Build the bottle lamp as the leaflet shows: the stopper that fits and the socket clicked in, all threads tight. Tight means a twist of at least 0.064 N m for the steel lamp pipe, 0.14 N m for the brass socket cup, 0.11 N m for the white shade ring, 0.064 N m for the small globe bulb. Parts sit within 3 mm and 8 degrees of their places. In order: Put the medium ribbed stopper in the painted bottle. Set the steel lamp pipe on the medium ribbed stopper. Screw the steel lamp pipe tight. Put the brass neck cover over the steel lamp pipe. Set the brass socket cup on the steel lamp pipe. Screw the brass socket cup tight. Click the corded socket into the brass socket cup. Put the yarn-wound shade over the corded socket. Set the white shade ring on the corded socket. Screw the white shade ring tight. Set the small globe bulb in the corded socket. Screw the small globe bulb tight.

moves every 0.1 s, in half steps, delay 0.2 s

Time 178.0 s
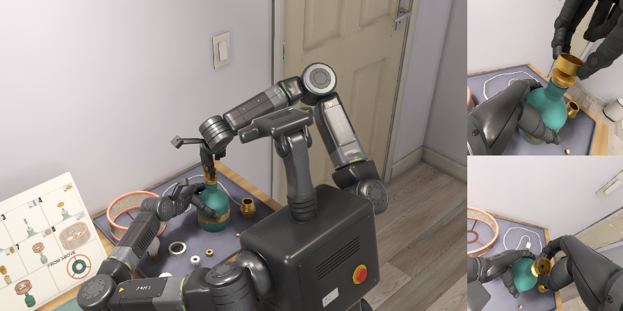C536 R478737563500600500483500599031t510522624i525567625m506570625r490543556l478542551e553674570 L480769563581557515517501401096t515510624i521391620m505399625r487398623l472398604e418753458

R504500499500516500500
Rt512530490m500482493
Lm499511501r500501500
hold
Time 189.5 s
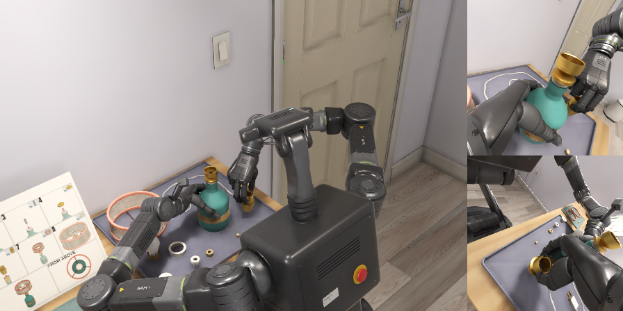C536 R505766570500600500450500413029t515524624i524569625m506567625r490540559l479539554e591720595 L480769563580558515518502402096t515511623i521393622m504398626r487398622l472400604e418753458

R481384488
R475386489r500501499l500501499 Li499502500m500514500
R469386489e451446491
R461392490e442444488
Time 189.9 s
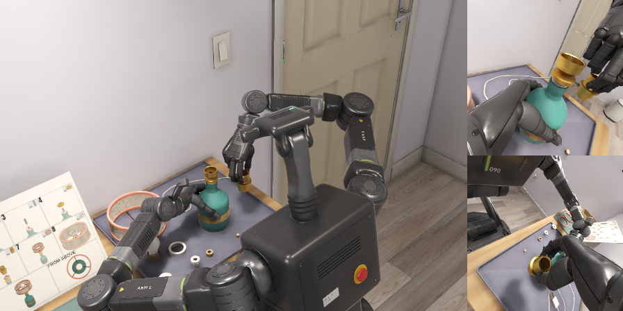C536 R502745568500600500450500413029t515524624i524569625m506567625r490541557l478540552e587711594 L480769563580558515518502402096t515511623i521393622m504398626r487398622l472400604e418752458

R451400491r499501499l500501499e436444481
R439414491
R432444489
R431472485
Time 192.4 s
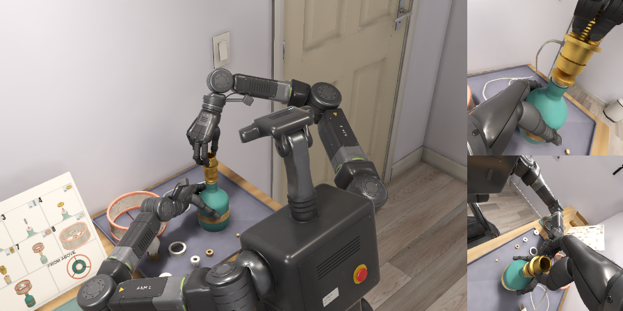C536 R478727564500600500450500413029t515524624i524569625m506567625r490542556l478542551e561699589 L479769563580558515518502402096t515511624i521393622m504398626r487397622l472400604e418752458

R502500500
R502506500
R502512500
R502516498
R500520500
R500524500
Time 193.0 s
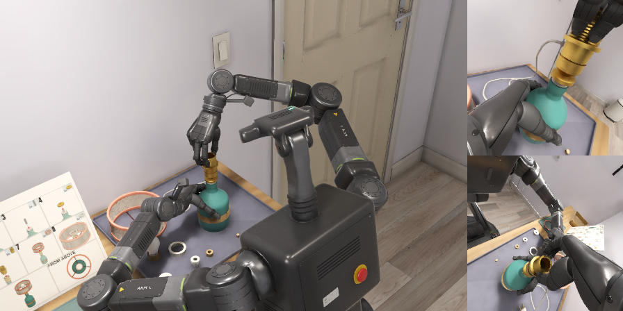C536 R478727563500600500450500413029t515524624i524569625m506567624r490542556l478542551e561700589 L480769563580558515518502402096t515510624i521393622m504398626r487397622l472400604e418752458

R502526500t502526492m500491497r500501500
R502526500
R502526502m500490497
R502528502
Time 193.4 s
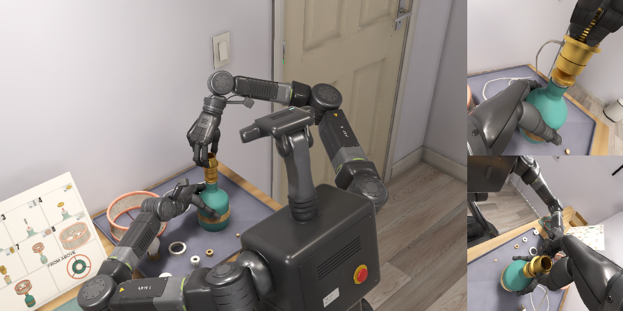C536 R478728563499600500450499413028t514524624i524568625m506566624r490543556l478542551e561700590 L480769563580557515518502402096t515510624i521393622m504398626r487397622l472400604e418752458

hold
R502528502
R502530502
hold
hold
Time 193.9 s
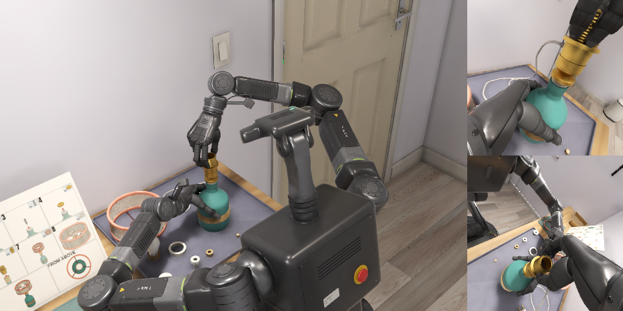C536 R478729563499600499450499414028t514523624i524567624m506565624r490543556l478542551e562701590 L480769563580558515518502402096t515510624i521393622m504398626r487397622l472400604e418752458

hold
Lt500491502m500510500r500502500
L500498500t500498501i500501500m500503500r500501500
L498496500t500501500i500499500m500499500r500499500l500499500
Lt500502499i500498499m500499500r500498500l500498499
L498494498t500502499i500497498m500498500r500498500l500497498
L496494499t500501500i500497498m500498500r500497500
L490490500t500505496i500493495m500492496r500492496l500496497
L485486497t500510493i500490494m500489494r500489494l499490493
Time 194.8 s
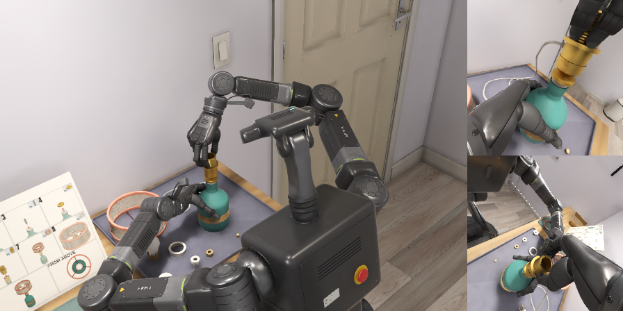C536 R478729563499600499450499414028t514523624i524567624m506565624r490543556l478542551e562701590 L479769563580558515517501402096t515515622i521391621m504395625r487395622l472398604e418752458

L472478494t500508495i500493496
L461470492t501503499i500497500l499492495
L453464492t501500500i500501502l500496497
L453462492t500499500i500503503l500496497
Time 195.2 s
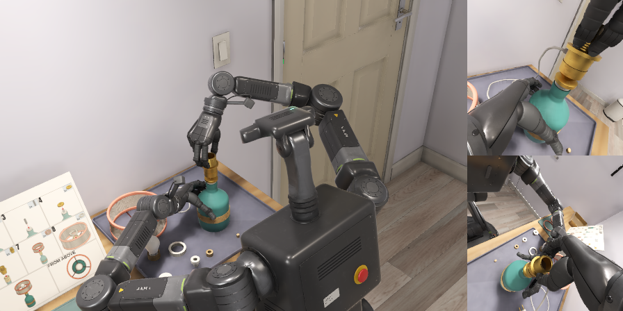C536 R478729563499600499450499414028t514523624i524567624m506565624r490543556l478542551e562701590 L476766562580558515518501402096t515523617i521381615m504385620r487385617l473393601e418751457

L457468493i500503502l499496497
L468474493l499496497
L481484496
hold
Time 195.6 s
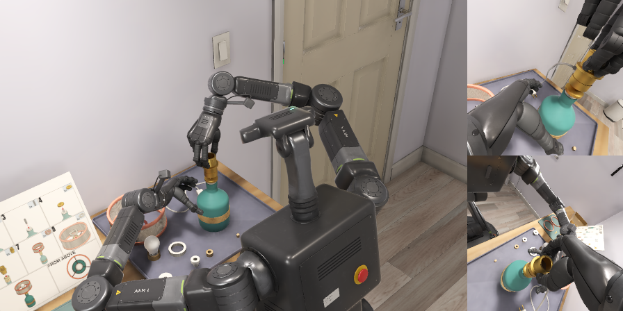C536 R478729563499600499450499414028t514523624i524567624m506565624r490543556l478542551e562701590 L467760561580558515518501402096t515522618i521383618m504383620r487383616l472389597e416749454

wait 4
L502500500
hold
hold
L500500500i500501501
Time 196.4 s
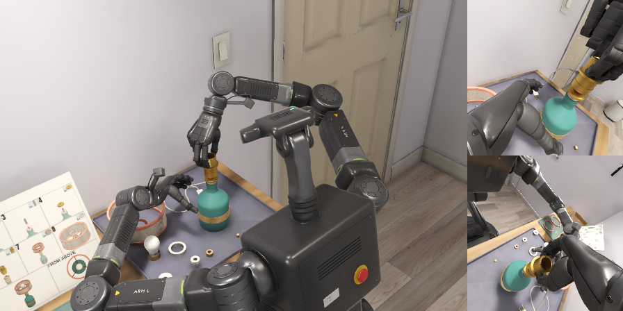C536 R478729563499600499450499414028t514523624i524567624m506565624r490543556l478542551e562701590 L465758560580558515517501402096t515522618i521384618m504383620r487383616l472387596e416748454

Lt500498501i501503502m500502501r500509503l500501501
Lt500495503i502506504m501505503r500536501l501521510
Lt500492505i502508505m502508505r502570476l505556505
Lt500492504i502507504m502508505r503563456l507570476
Lr503534455l505548454
Lr501508476
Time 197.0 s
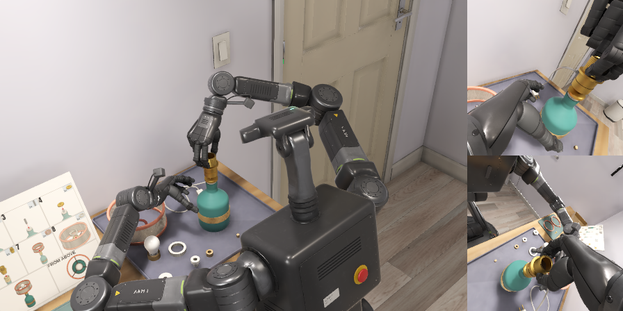C536 R478729563499600499450499414028t514523624i524567624m506565624r490543556l478542551e562701590 L465758560580558515517501402096t515518621i523389622m505388623r487427615l473414607e416748453

Lm500501500l501501486
Lr500500495l501499496
R500498500500500500500 Lr500500498l501500498
Lr500500498
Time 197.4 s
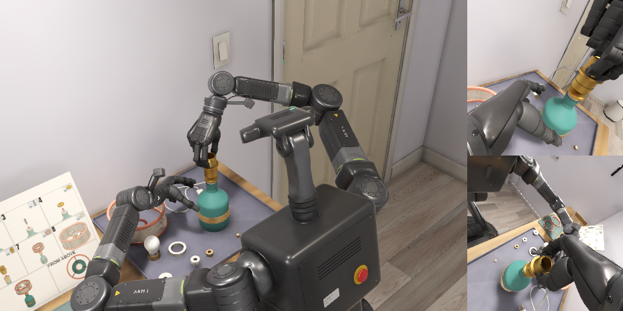C536 R478729563499600499450499414028t514523624i524567624m506565624r490543556l478542551e562701590 L465758560580558515518501402096t515512623i524394624m506394626r490461571l478462562e416748453

Lr500500498l500500499
hold
R503502497
Lr500499499
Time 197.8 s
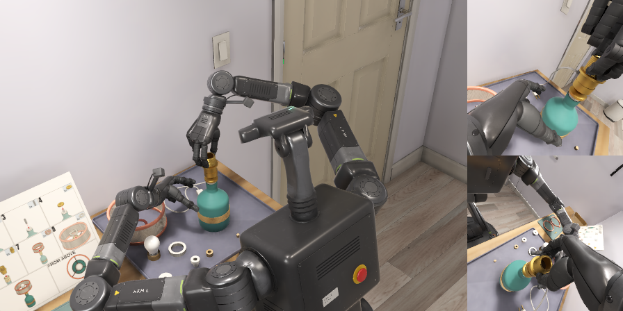C536 R478728564499600499450498414028t514524624i524568625m506566624r490543556l478542551e561701590 L464758560580558515517501402096t515512623i524394624m506394625r490461568l479461560e416748453

hold
R502498500
hold
hold
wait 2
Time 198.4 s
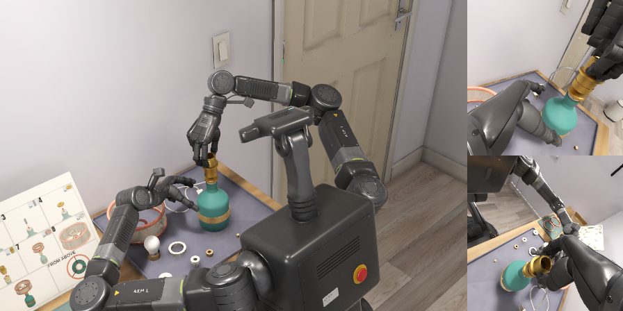C536 R478728563499600499450499414028t514524624i524568625m506566624r490543556l478542551e562701590 L464758560580558515518501402096t515512623i524394624m506394625r490460566l479461560e416748453

Rt502513497i499493499m500494498 L479498488503500516500t500490501i500506501m500505500
R502502500t500499500i500499500m500499500 L454498478505502532500t500485501i500511501m500511500
R502512500i500501500m500501500 L427500465509502547500t500485501i500512501m500512500
R504522499502500498500t500499500i500502500m500502500 L415504460508502556500t500488500m500512500
R504514499 L406508455510502563500t500487500i500508499m500512500
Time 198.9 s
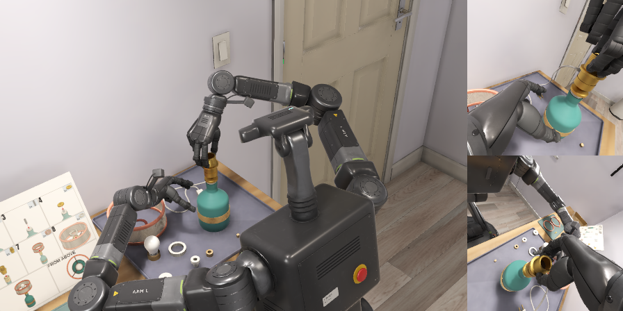C536 R478728563499600499450499414030t514522624i524569625m506566625r490543556l478542551e562701590 L460758558575565516517504402088t515503624i524401626m506399625r490460566l479461560e415746451

R502502500 L404508454510502565500t500486500i500509499m500512500
R502494502i500502500m500502501 L404508456510502563500t500487500i500510500m500512500e496472444
R502488500t500497500i500505500m500505501 L413502460509502559500t500491500i500512500m500512500
R504488499t501493500i500508500m500511501r500498504l501498503 L426498463507500552500t500498500i500512500m500510500
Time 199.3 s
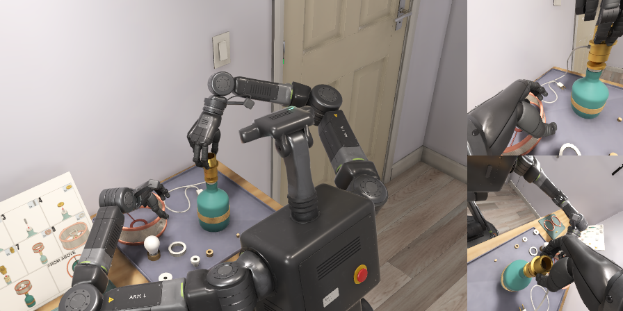C536 R478729563499600500450499414032t514521624i524570625m506567624r490543556l478542551e562701590 L441761550544588520511517402057t515486624i524414625m506415625r490460566l479461560e414741441

R503490497t501495500i500505500r500499504l500499503 L438500469506500546500t500499500i500505500m500505500
R502494500m500505500r500498507l501498505 L456510477505500534500t500502500i500502500m500501500
Rl500499503 L474518485503502524500t500496499i500502499m500502499r500500499l500500499
R502496502r500500503 L488516492t500499500i500503500m500501500r501500500l500499500
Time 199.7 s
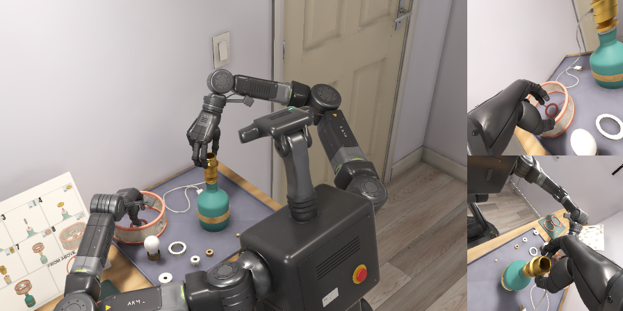C536 R478727563500600500450500414046t514516624i524577625m506577625r490541559l478541553e561701590 L424762543510596525503525403037t515479624i524427625m506428625r490460566l479461560e414737431

R504492499t500501500r500500502l500500502 Lt500496500i500502500m500502500r500500499l500500499
R504470499r500500502 L502500500t501491499i500504500m500505499r500500498l500500498
R508448500500504500500r500500502e493474489 Lt500498500i500501500m500501500r499500500l501500500
R530438506500522500500l501500502e532468495 Lt500503500m500499500r500500501l500500501
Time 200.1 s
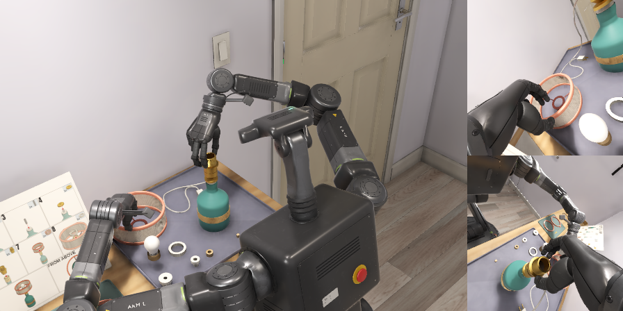C536 R478726563500600500450500414047t515516624i524577625m506578625r490541564l478540557e561700589 L420765541500596526500526404033t515477624i524429625m506429625r491460566l479461559e414737428

R560444511500542500500r500500501e580464501
R592464518500562500500 Li500499500
R609480521500572500500 L504496501500500502500
R617492521500576500500
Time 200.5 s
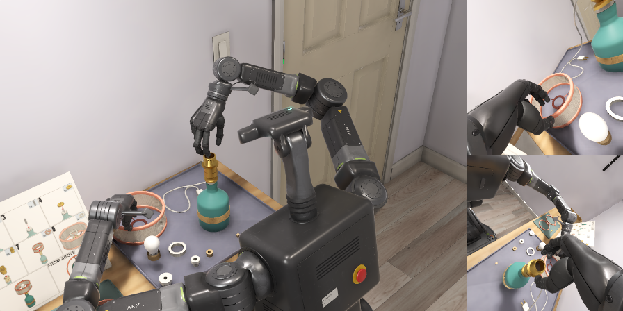C536 R483716564500600500439500421046t515517624i524577625m506578625r490541566l479540559e567695589 L419765541500596526500526404031t515476624i524430625m506430625r490460566l478461559e414737428

R617492521500576500500
R617492521498576500500e639512469
R613492520498576500500
R611492518500574498500
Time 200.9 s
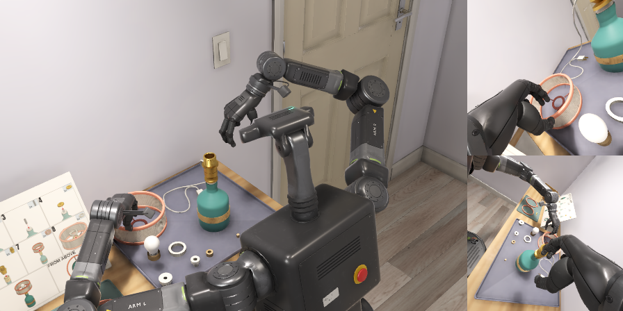C536 R505714569500600501408500460046t515516624i524577625m506578625r490540566l479540559e597695587 L420765541499596526500526404033t515477624i524429625m506430625r490460566l478461559e414737428

R602494518500568498500
R592496516500562498500e563542480
R579496515500554498500e544542488
R564498512500544498500
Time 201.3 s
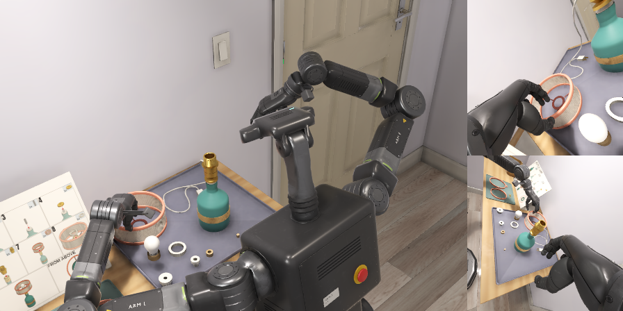C536 R526712573499600500400500509046t515516624i524577625m506578625r490540566l479540559e619700581 L420764541499596526500526404033t515477624i524429625m506430625r490460566l478461559e414737428

R549496509500532498500
R530496504500520498500
hold
hold
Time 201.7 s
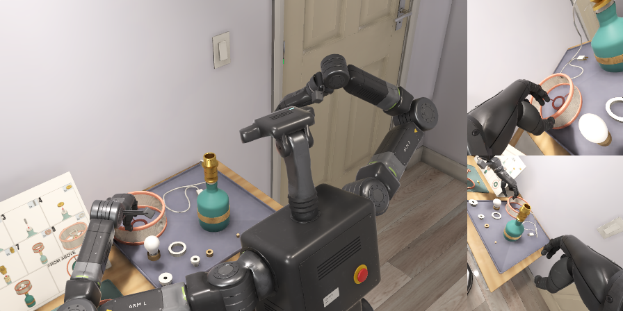C536 R540712576499600500408500539046t515517624i524577625m506578625r490540566l479540559e627707578 L420765541499596526500526404033t515477624i524429625m506430625r490460566l478461559e414737428

hold
hold
hold
L502496498
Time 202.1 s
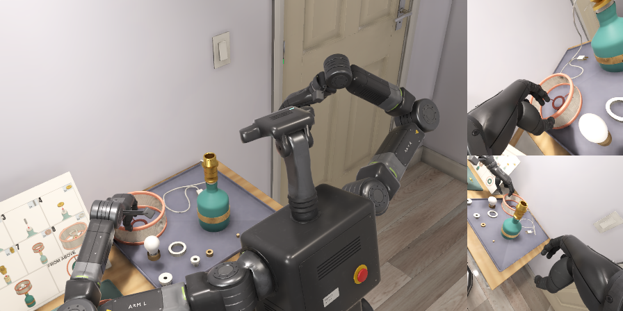C536 R541712576500600499410500543046t515517624i524577625m506578625r490540566l479540559e628707578 L420765541499596526500526404033t515477624i524429625m506430625r490460566l478461559e414737428

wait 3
L500514498
L500528498
L500540498
L500538498t500498500i500502500m500502500
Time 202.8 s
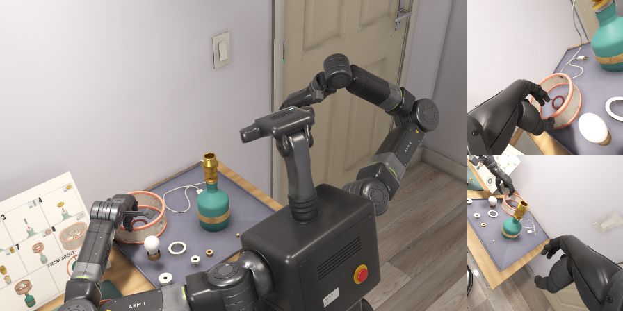C536 R541712576500600500409500543046t515517624i524577625m506578625r490540566l479540559e628707578 L420766541499596526500526404033t515477624i524429625m506430625r490460566l478461559e414738428

L500532498t500495500i500504500m500504500
L500522498i500504500m500504500
L500512498t500496500i500505500m500504500
Lt500497500i500505500m500504500
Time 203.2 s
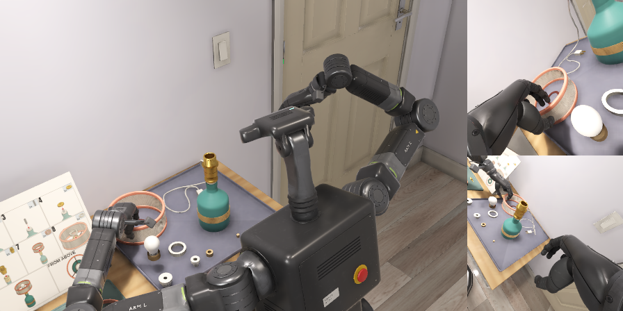C536 R541712576500600499409500542046t515517624i524577625m506578625r490540566l479540559e627707578 L420773541499596526500526404027t515474624i524432625m506432625r490460566l478461559e415740428

Lt500497500i500505500m500504500
Lt500497500i500505500m500504500
Lt500497500i500505500m500504500
Lt500496500i500505500m500504500
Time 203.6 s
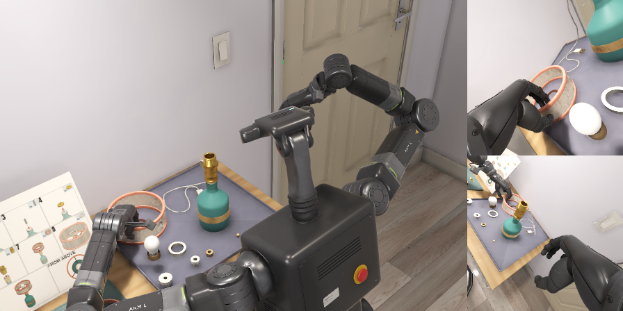C536 R541712576500600500409500542046t515517624i524577625m506578625r490540566l479540559e627707578 L419775541499596526500526404018t515470624i524438625m506437625r490460566l478461559e415741427

L502498500t500496500i500505500m500505500
Lt500496500i500505500m500505500
Lt500496500i500505500m500505500
Lt500496500i500505500m500505500
